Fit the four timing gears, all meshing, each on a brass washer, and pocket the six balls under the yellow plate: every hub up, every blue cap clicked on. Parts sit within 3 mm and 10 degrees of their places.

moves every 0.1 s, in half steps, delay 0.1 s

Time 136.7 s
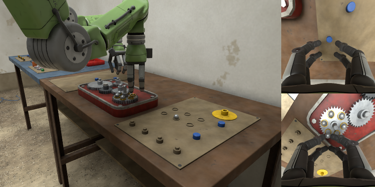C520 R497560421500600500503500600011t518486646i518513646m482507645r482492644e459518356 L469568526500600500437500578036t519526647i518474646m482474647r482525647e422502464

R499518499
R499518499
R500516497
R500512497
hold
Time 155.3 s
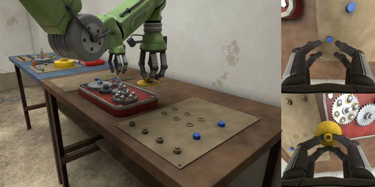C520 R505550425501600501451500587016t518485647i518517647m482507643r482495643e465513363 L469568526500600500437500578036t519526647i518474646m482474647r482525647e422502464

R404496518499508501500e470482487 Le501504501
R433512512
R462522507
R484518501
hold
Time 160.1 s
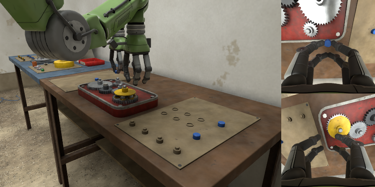C520 R499552419500600501452499588035t518474647i518526647m482523646r482478646e460512356 L476558486501600501441499581014t519514647i518483647m482494643r482506644e415513440

R588524406499490499500 L509510446499502501500
R586528408499490499500 L503514475
R586528408499490499500r500499500 L500506492t500491496i500513495m500504498r500496498
R586526408497488497500 Lt500494498i500509497m500499500r500501500
R585526409497488497500
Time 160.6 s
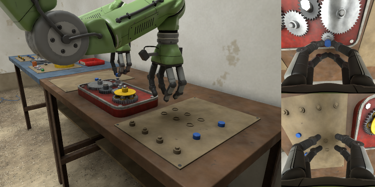C520 R521558395499600501444499583036t518474646i518526647m482525646r482475646e461513351 L478558474500600501443499582014t519514647i518483647m482494644r482506644e414515436

R579528415499490499500
R569530425500492497500 Lm500501500r500499500
R549530447
R529530469
R512518486
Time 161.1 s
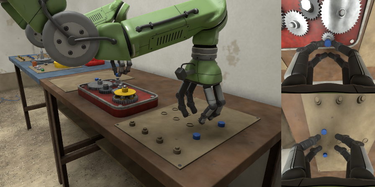C520 R540567375499600501437499578036t518474646i518526647m482525646r482474646e468514350 L479558474500600500443499582015t519514647i518483647m482492644r482507644e414515436

R501506496
hold
hold
hold
hold
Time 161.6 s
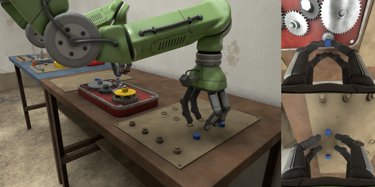C520 R541568374500600500437500578036t518474646i518526647m482525646r482474646e468514350 L478558474500600500443500582015t519514647i518483647m482492644r482507644e414515436

hold
hold
R497498500500498500500 L496500501
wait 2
L499498499
hold
R499508501 L499500499
R499524501 L499504499
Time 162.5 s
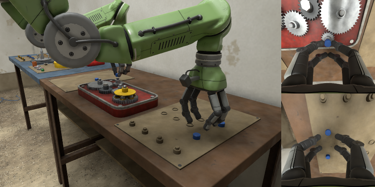C520 R541568374500600500437500578036t518474646i518526647m482525646r482474646e468514350 L478558474500600500443500582015t519514647i518483647m482492644r482507644e414515436

R499534501 L499506499
R499532501 L499510499
R499526499 L497512500
R496518499 L497512500
R499506499 L497510500
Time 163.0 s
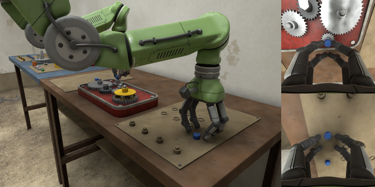C520 R541577374500600500437500578036t518474646i518526647m482525646r482474646e468515350 L478561474500600500443500582015t519514647i518483647m482492644r482507644e413515435

L497508500
Rt500505500i500494500m500495500r500505500 L497508500
Rt500511500i500489500m500489500r500511500 L499512499t500492497i500510497m500503499r500497499
R499500501t500512500i500488500m500488500r500512500 Lt500491496i500512496m500504498r500496498
Ri500492500m500492500 Lt500490496i500513496m500506498r500494498
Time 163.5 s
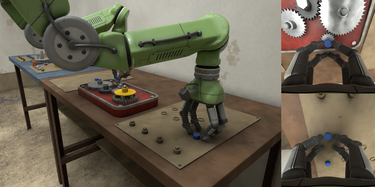C520 R541577374500600500437500578018t518483647i518517647m482517647r482483647e468515350 L478563474500600501443499582015t519514647i518484646m482493644r482506644e413515435

Rt500503499i500494498m500495498r500505498 L497504500t500488495i500514495m500507497r500493497
Rt500507497i500488495m500491496r500509496 L497496500t500487495i500516494m500508496r500492496
Rt500511495i500483493m500487494r500513494 L497492500i500517494m500509496r500491496
Ri500484493 L499492499
Rt500512495i500483493m500492497r500508497 Lt499491496i500512496m500504499r500496498
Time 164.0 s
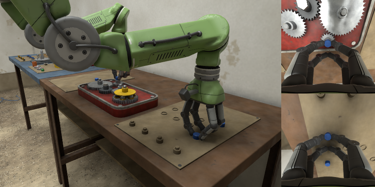C520 R541577375500600500437500578015t518485646i518515646m482506643r482494643e468515350 L478562474500600500443500582014t519514647i518483647m482494644r482506644e413515435

L499494499t499490496i500514495m500505498r500495498
Lt500488495i500516494m500507497r500493497
Lt500487494i500518493m500509495r500491495
Lm500509496
L499498499r500491496
Li500517493
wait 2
R496482501 L497496500t500492497i500511497m500505498r500495498
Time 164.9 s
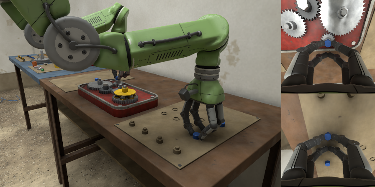C520 R541577375500600500437500578014t518485646i518515646m482506643r482494643e468515350 L478562474500600501443500582014t518514647i518484647m482494644r482506644e413515435

R490464510 L499494501t500499500i500502500m500501500r500499500
R473452532500498500500 Lt500501500i500499500m500499500r500501500
R453450557500496500500 L497492500t500502500m500499500r500501500
R437454578500494500500 L496480501t500502499i500499499m500498499r500502499
R428462590500494500500 L491466508t500502500i500498500m500497500r500503500
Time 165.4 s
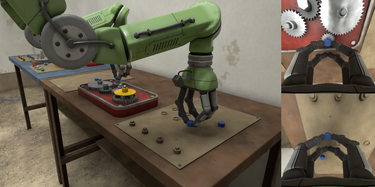C520 R535567383501600500435500576014t518485646i518515646m482506643r482494643e464514351 L478561474500600500443499582018t518516647i518482647m482492644r482507644e413515435

R424468594499492501500 L477468531t500506500i500493500m500490501r500511501
R424470594500492503500 L460480556500498500500t500509500i500491500m500485502r500515502
R425470595501492501500 L442496578500496500500i500494500m500487502r500514502
R424470597501492501500 L434510592499496501500m500491501
R422470598501492501500 L429520599499496501500m500495501r500505501
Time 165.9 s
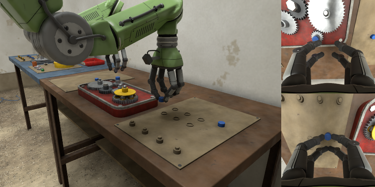C520 R518560404501600499431501572014t518485646i518515646m482506643r482494643e462513353 L471556484500600500442500581035t518525647i518474647m482479646r482521646e412514438

R424470597501492501500 L428524601500496500500
R425472595501492501500 L427524599503496500500
R425472595501492501500 L431522598503496500500
R424480594501490501500 L437524590503496500500
R424488594501492501500 L442526578501496501500
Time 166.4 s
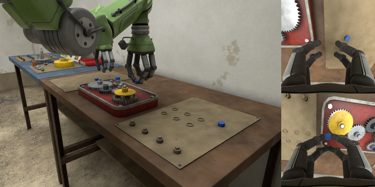C520 R499553429501600499426501567014t518485646i518515646m482506643r482494643e463511364 L453562510500600499439501579036t518526647i518474647m482475646r482525647e409513448

R432506583503492503500 L460528553
R445522567 L477526531503498500500
R467534541 L491518511
R484534518
R496522504
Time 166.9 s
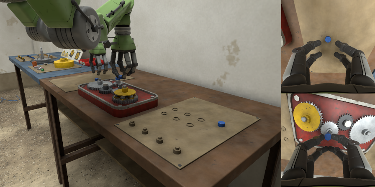C520 R483556448500600499423501563014t518485646i518515646m482506643r482494643e462509376 L444568524500600500437500578036t518526647i518474647m482475647r482525647e408511455

R499508499
hold
hold
hold
hold
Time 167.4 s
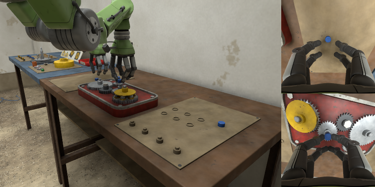C520 R483559449500600500423500563014t518485646i518515646m482506643r482494643e462510376 L444568523500600500437500578036t518526647i518474647m482475647r482525647e408511455

hold
R503498494500498500500 L500496494
L502496493
hold
hold
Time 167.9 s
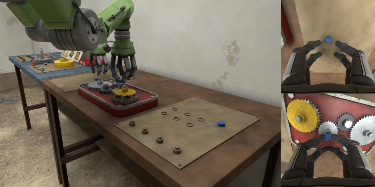C520 R483559449500600500422500563014t518485646i518515646m482506643r482494643e462510376 L444568523500600500437500578036t518526647i518474647m482475647r482525647e408512454

hold
R500504497 L501514499
R501510496 L501530499
R501512496 L500534497
R500512497 L500526497
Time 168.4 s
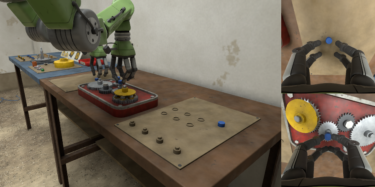C520 R483560449500600500422500563014t518485646i518515646m482506643r482494643e462511376 L444572523500600500437500578036t518526647i518474647m482475647r482525647e408512454

R499512496 L500518497
R499512496 L500510497
R500512497
R501510499 Lt500496500i500504500m500503500r500497500
R500512497 Lt500491500i500509500m500508500r500491500
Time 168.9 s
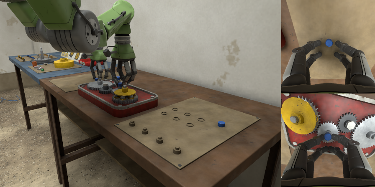C520 R483563449500600500422500563014t518485646i518515646m482506643r482494643e462511376 L444576523500600500437500578035t518525647i518474647m482475647r482525647e408512454

R499512496 Lt500487500i500513500m500512500r500488500
R500512494 L500500500t500489500i500512500m500512500r500488500
R501508496 Lt500496498i500506498m500505498r500494498
R501502496 Lt500494496i500512494m500508496r500491495
R501496496 Lt500489495i500518492m500512494r500488494
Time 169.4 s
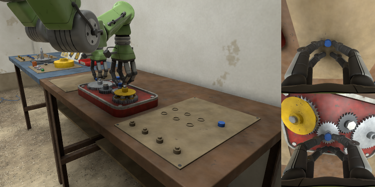C520 R483563449499600500422500563014t518485646i518515646m482506643r482494643e462511376 L444576523500600500437500578016t518516647i518483647m482487646r482512646e408512454

R500496497 Lt500488495i500516493
R500496497 Lr500493497
Li500516494
R500496497
hold
hold
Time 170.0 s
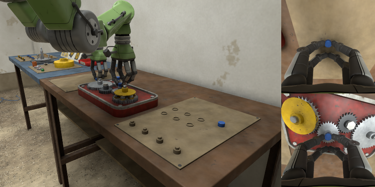C520 R483563449500600500422500563014t518485646i518515646m482506643r482494643e462511375 L444576523500600500437500578014t518515646i518485646m482493643r482506642e408512454

Rt500509497i500487496m500495498r500505498
Rt500503499i500495499m500498499r500502499
Rt500499500i500501500m500501500r500499500
Rt500499500m500501500r500499500
R500498497t500498500i500501500m500502500r500498500
Rt500498500i500502500m500502500r500498500
Rt500494500i500505500m500508501r500492501
Rt500492500i500509499m500514502r500486502
Ri500506499m500514502r500486502
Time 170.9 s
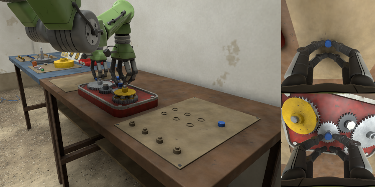C520 R483562449500600500422500563025t518479647i518521647m482512644r482488644e462511375 L444576523500600500437500578014t518515646i518485646m482493643r482506642e408512454

Ri500504500m500510502r500490502
Rm500506501r500494501
Rr500497501
L500494497
R500498497 L502480490
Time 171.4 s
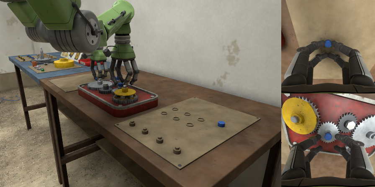C520 R483562449500600500422500563036t518474646i518526647m482525646r482475646e462511375 L444576523500600500437500578014t518515646i518485646m482493643r482506642e408512454

R500494497 L506464477
R501480496 L513456445
R507466490 L522454411
R530464474500502500500 L531456386
R556472457500504500500 L536458376
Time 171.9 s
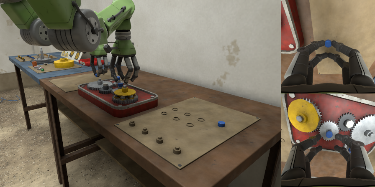C520 R486557447500600500422500563036t518474646i518526647m482525646r482475646e463510375 L449566507500600501437499578014t518515646i518485646m482493643r482506642e405515443

R580488442500506500500 L534460372
R596502432500508500500 L536462373
R601512426499508499500 L534468380
R601512426499508499500 L528474391
R600514428499508499500 L519492420
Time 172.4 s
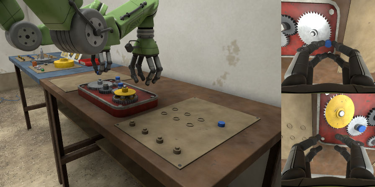C520 R507557432499600501426499567036t518474646i518526647m482525646r482475646e467511369 L457558479500600502437499578014t518515646i518485646m482493643r482506642e401517431

R600514428499508499500 L513508448
R599514429499508499500 L506510475
R600514428499508499500 L502504490
R601512429500508497500
R600512428500508497500
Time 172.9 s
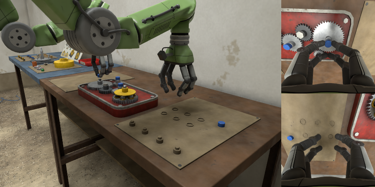C520 R533561414499600500431499572036t518474646i518526647m482525646r482475646e474511365 L459558470500600501437500578014t518515646i518485646m482493643r482506642e398517427

R600512428499508499500
R599512429499508499500
R591514433499508499500
R579518443500506497500
R556522460
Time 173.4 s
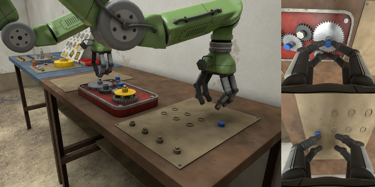C520 R560565395499600501436499577036t518474646i518526647m482525646r482475646e490507362 L459558470500600500437500578014t518515646i518485646m482493643r482506642e398517427

R531524478
R513516490
hold
hold
hold
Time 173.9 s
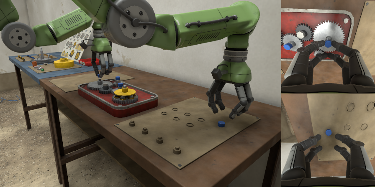C520 R564569392500600500437499577036t518474646i518526647m482525646r482475646e493506362 L459558470500600500437500578014t518515646i518485646m482493643r482506642e398517427

hold
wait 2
R496498501 L499500501
L497500503
R496498501
hold
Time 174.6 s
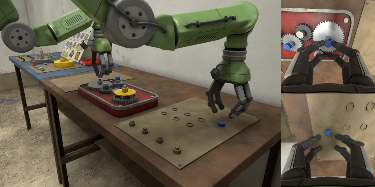C520 R564569392500600500437500577036t518474646i518526647m482525646r482475646e493506362 L459558470500600500437500578014t518515646i518485646m482493643r482506642e398517427

hold
hold
R499514499 L497502497
R499530499 L497506497
R497534500 L497510497
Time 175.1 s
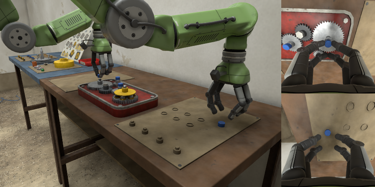C520 R564571392500600500437500577036t518474646i518526647m482525646r482475646e493506362 L459559470500600500437500578014t518515646i518485646m482493643r482506642e398517427

R497528500 L497512500
R497518500 L497512500
R499512499 L497510500
L499510499
Rt500502500i500497500m500498500r500503500 L499510499
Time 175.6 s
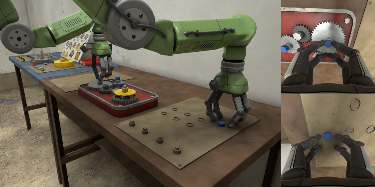C520 R564577392500600500437500577036t518474646i518526647m482525646r482475646e493507362 L459562470500600500437500578014t518515646i518485646m482493643r482506642e397518427

Rt500508500i500491500m500492500r500508500 L499510499
R497500500t500512500i500488500m500489500r500512500 L497512500
Rt500512500i500488500m500489500r500512500 L497510500
Rt500502499i500496499m500497499r500503499
Rt500504497i500491496m500494497r500507497 L497500500
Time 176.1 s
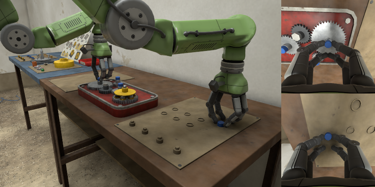C520 R564577392500600501437500577016t518485647i518517648m482515646r482486647e493507362 L459563470500600500437500578014t519515646i518485646m482493643r482506642e397518427

Rt500509495i500485493m500489495r500511494 L497494500
Rt500511495i500484493m500488495r500512494 L497494500
Rt500512496m500491496r500509496 L499494499
Ri500485494m500494498 L499494499
hold
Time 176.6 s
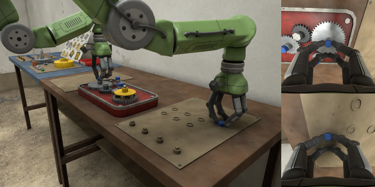C520 R564577392500600500437500577014t518485646i518515646m482507642r482494642e493507362 L459562470500600500437500578014t519515646i518485646m482493643r482506642e397518427

Rr500505498
hold
R497496500 Lt500491497i500513495m500505498r500496498
R493482501 Lt500497499i500504498m500502499r500498499
R486468505 Lt500501500i500499500m500499500r500501500
R462462518 L497496500i500499500r500501500
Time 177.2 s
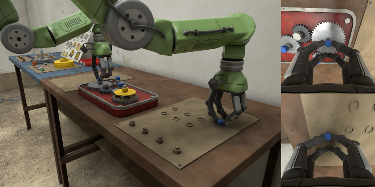C520 R563574393500600500437500577014t518485646i518515646m482506643r482494642e492508362 L459562470500600500437500578016t519516646i518484647m482493643r482506643e397518427

R433462532500498500500 L497494500t500501500i500498500m500498500r500502500
R409464544499496501500 L496480504t500502500i500498500m500497500r500502500
R397466549499494501500 L493468513m500498500
R393470554499494501500 L481466541t500507500i500493500m500489502r500512502
R392472555501494501500 L471472570t500513500i500488500m500482503r500519503
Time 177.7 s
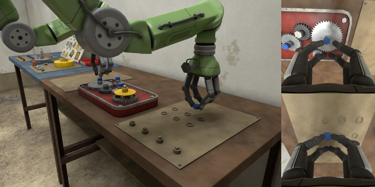C520 R544565402501600500434501575014t518485646i518515646m482506643r482494642e480511361 L458557472500600500437500578021t519519647i518481647m482490643r482509643e398517427

R392470555501494501500 L463480591t500517500i500484500m500477503r500524503
R392470552500494503500 L463486594t500513500i500486500m500481502r500519502
R392470552500494503500 L469490575m500488501r500512501
R392470552500494503500 L478492552r500506500
R392470552500494503500 L488496525t500501500m500497500r500503500
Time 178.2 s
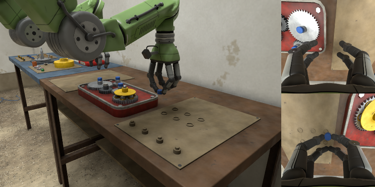C520 R517558416501600500431500572014t518485646i518515646m482506643r482494642e467513360 L450553493500600499437501578057t519537647i518464647m482464647r482535647e403514436

R393472551500494503500 L496498507
R402476548501494501500
R415484541501494501500
R437498530
R462510518
